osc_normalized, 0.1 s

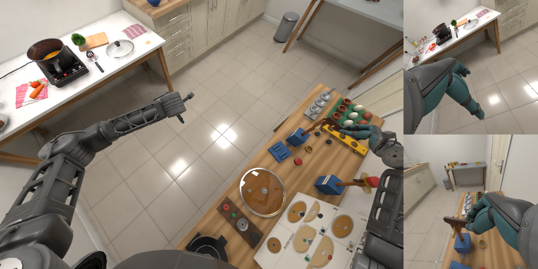R 572 -568 306, 46 41 -79, 66 -75 0, 1, tips 15 38 124, 23 54 125, 6 54 126, -10 43 56. L 552 207 257, 3 -14 -99, -52 -85 10, 96, tips 15 12 123, 21 -106 124, 4 -106 125, -13 -107 122. Base. Camera 218 10 852, 39 6 -92, 16 -99 0

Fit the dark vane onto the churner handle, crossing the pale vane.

[0.028, -0.051, 0.006, 0.009, -0.009, 0.095, 1.00, 0.000, 0.000, 0.000, 0.000, 0.000, 0.000, 0.000, 0.000, 0.000, 0.000, 0.000, 0.000, 0.000, 0.000, 0.000, 0.000, 0.000, 0.000, -1.00, 0.000, 0.000, 0.000, 0.000, 0.000, 0.000, 0.000, 0.000, 0.000, 0.000, 0.000, 0.000, 0.000, 0.000, 0.000]
